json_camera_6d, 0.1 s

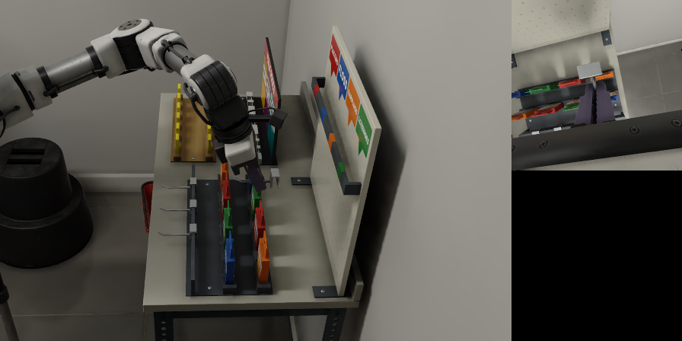R 6 22 1146, 34 73 59, 8 60 -79, 3. Base. Camera 971, 6 -79 -61
{"arm": {"position": [0.006, 0.022, 1.146], "rotation": [0.937, -0.317, -0.147, 0.079, 0.603, -0.794], "gripper": 0.003}, "base": [0.000, 0.000, 0.000]}

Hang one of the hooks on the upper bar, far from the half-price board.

{"arm": {"position": [0.052, -0.001, 1.128], "rotation": [0.937, -0.318, -0.147, 0.080, 0.603, -0.794], "gripper": 0.000}, "base": [0.000, 0.000, 0.000]}
